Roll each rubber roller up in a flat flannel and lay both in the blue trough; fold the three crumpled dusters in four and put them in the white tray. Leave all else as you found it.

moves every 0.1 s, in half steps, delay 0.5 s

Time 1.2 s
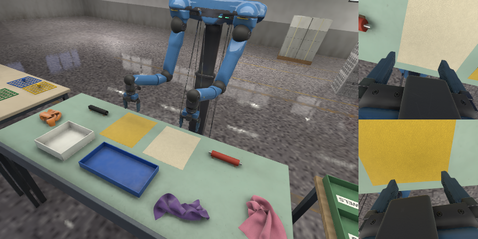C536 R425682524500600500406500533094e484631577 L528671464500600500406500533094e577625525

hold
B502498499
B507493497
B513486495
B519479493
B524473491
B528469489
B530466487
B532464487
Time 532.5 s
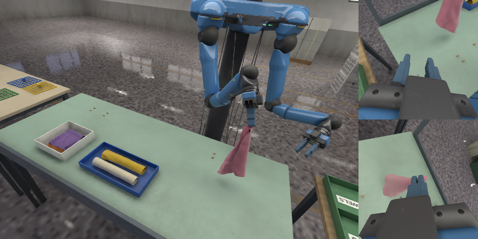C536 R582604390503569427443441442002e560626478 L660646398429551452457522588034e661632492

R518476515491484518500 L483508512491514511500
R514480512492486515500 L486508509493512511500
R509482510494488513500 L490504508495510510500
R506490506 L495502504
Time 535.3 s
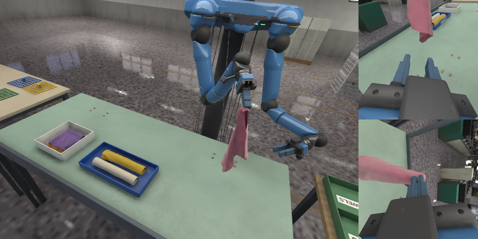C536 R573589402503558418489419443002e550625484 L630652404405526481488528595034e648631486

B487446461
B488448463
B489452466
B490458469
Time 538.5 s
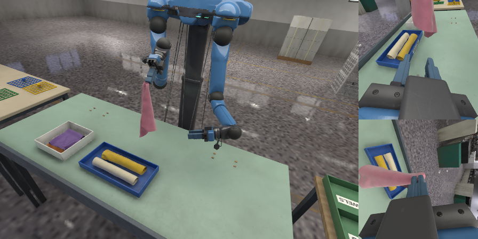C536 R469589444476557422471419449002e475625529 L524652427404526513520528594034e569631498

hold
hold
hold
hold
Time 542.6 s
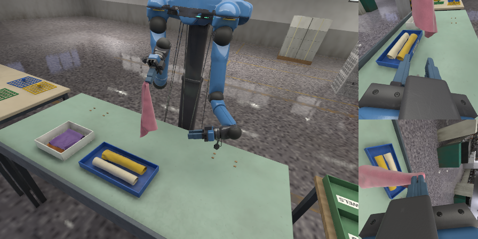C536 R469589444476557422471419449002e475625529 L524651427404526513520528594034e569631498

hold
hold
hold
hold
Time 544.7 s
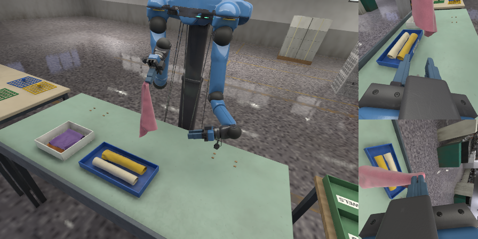C536 R469589443475558422470419450002e475624528 L523652427405528511520530593034e568631500

R495502466499512498500 L478510518473492481500
R494502468500512500500 L478510518473490481500
R497502472498512501500 L478510516470490480500
R501502477498510501500 L477508514472492480500
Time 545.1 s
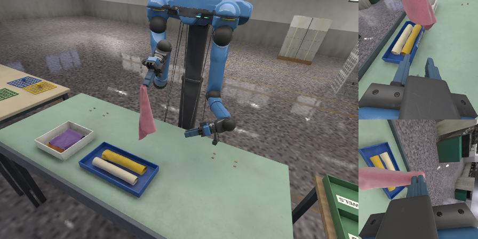C536 R467590436470558424467419451002e476622525 L519654430408540500519543588034e566633510

R505500482498510501500 L477506512473492481500
R510500484498512501500 L476506510472492484500
R514500485500512500500 L476506510472494484500
R518498486500512500500 L475506508471494482500
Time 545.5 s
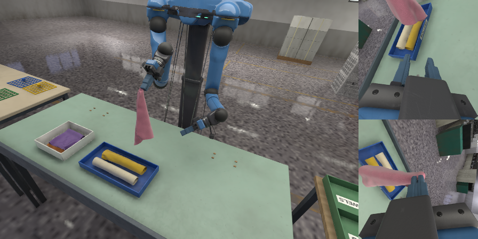C536 R466591429464558427462419454002e477619520 L515656434415550486520556581034e565634523

R522498484500512500500 L473504509469492483500
R526498483500514500500 L471504509470492485500
R529500484500514500500 L472504511470494485500
R530500484499512498500 L472504511469494483500
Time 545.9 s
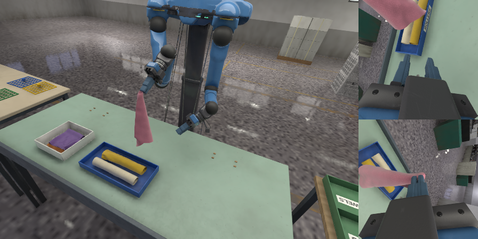C536 R466592424457557430458419459002e479617517 L509658437425558467525570567034e567634534

R530500482499512498500 L473502509469494481500
R532500483500512500500 L473502509470494480500
R530498484500512500500 L475502508472494480500
R529498484500512500500 L477502507474494479500
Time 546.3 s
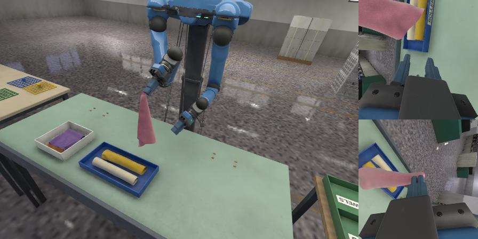C536 R471592420450557435455419463002e484613513 L503659439436558450532580551034e573632541

R525500488500512500500 L479500507476494478500
R524500490500510500500 L481500506480494477500
R520500491500508500500 L485500505483492474500
R515498493500508500500 L488498502484492471500
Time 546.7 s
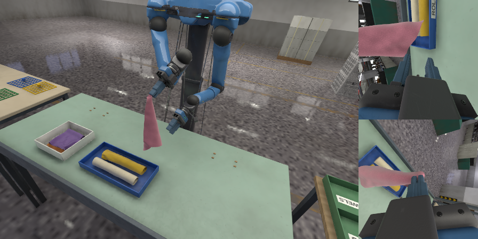C536 R478592416444557440451419468002e489608509 L497660441446553434542584533034e579631541

R513498496500508500500 L487498500486492471500
R514498498500506500500 L486498496488492470500
R514500498500506500500 L485496492488492468500
R514500498497506499500 L486494488489490468500
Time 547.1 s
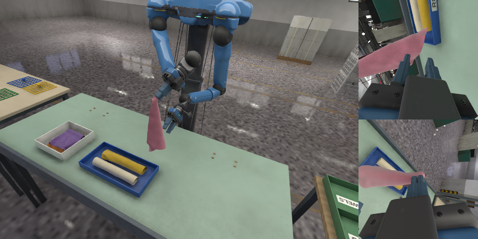C536 R484592413439557446448419472002e494603506 L492660442458548423555581520034e581632535

R513500500499506498500 L485494486489490468500
R513500502500506500500 L484494482489490466500
R513498502500506500500 L483494480491490465500
R513498502500506500500 L483492480491490467500
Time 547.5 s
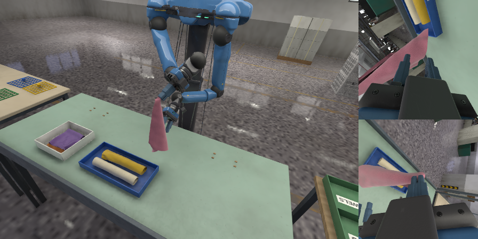C536 R487591412436557449447419475002e497600504 L489660443472547416569571516034e575634529

R511500503500506500500 L483492480492490469500
R511500503500506500500 L483492480492490469500
R511498503500506500500 L485492480492490469500
R511498503500504500500 L486492482493492471500
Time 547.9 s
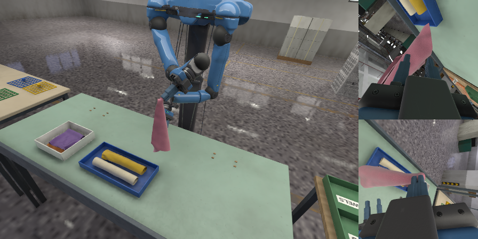C536 R490592412434557452446419478002e499597503 L486659440489544411583553516034e564634523

R509500503500504500500 L486492482494492475500
R509500503500504500500 L486492483494492477500
R509500501500504500500 L489492485495492478500
R507500502 L490494489496494482500
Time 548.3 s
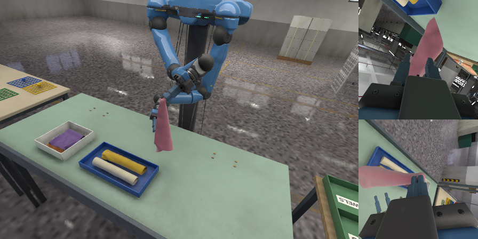C536 R493592412431557455445419481002e501595502 L482657434509537408594529521034e551633518

R504498501500502500500 L491496492498496486500
R503498501 L494496496499498492500
hold
hold
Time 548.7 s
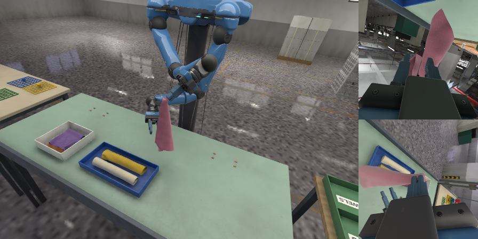C536 R495592413430557458444419483002e503593501 L479656430522529407596510526034e540630514

hold
hold
hold
hold
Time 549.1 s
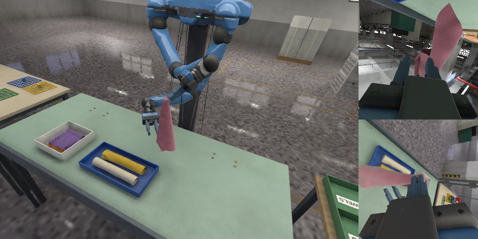C536 R496592413429557459444419483002e504591501 L477655428528525407596500529034e534628511

hold
hold
hold
hold
